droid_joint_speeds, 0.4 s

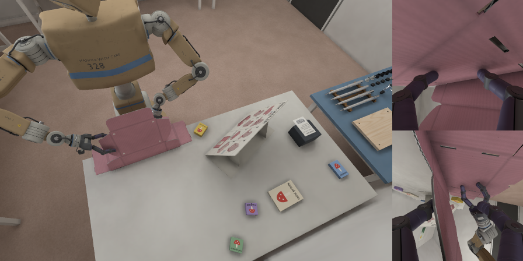R joints 87 50 -124 106 -7 14 -39, 386 -127 121, 13 79 -59, -98 3 -18, 59, tips 0 -38 146, 0 38 146. L joints 53 33 -112 110 13 -44 -25, 360 52 17, 54 -52 -66, 69 72 0, 60, tips 0 39 146, 0 -38 147. Torso joints 519. Base. Camera 918 99 1023, -44 20 -88, 37 93 2

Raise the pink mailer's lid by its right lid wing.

[-0.11, 0.07, -0.03, 0.20, -0.06, -0.26, -0.60, 0.54, 0.000, -0.002, 0.001, 0.000, 0.000, 0.000, 0.00, 0.00, 0.00, 0.01, 0.00, 0.00, 0.00, 0.52, 0.000, 0.000, 0.000, 0.000, 0.000, 0.000, -0.002, 0.000, 0.000, 0.000]
